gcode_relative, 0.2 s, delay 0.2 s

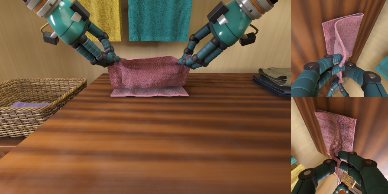R 556 -107 900, 51 51 -69, -80 -1 -60, 0, tips 0 -6 145, 12 5 148, -12 5 147. L 553 89 904, 50 -53 -68, 80 -1 60, 0, tips 0 7 145, 12 -3 148, -12 -3 147. Base. Head 0 24. Camera 189 0 954, 91 0 -41, 0 -100 0

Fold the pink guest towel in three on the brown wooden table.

T1 G91 G1 X-17.4 Y0.9 Z-16.0 A-0.4 B1.2 C-0.6 S0.0
T2 G91 G1 X-17.8 Y-0.3 Z-15.9 A0.4 B1.3 C0.0 S0.0
